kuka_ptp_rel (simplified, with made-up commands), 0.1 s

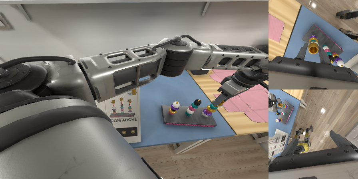R joints -9 137 38 86 -42 110 -154, 346 -312 523, 0 0 -100, 0 -100 0, 110. L joints 87 -10 -91 37 -92 87 -66, 548 -47 159, 0 0 -100, -92 40 0, 40. Torso joints 465. Base. Head 44 48. Camera 97 55 517, 48 47 -74, 70 -72 0

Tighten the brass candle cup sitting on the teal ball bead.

L: PTP_REL {A1 0.00, A2 -0.02, A3 0.03, A4 0.04, A5 0.01, A6 0.03, A7 12.25}
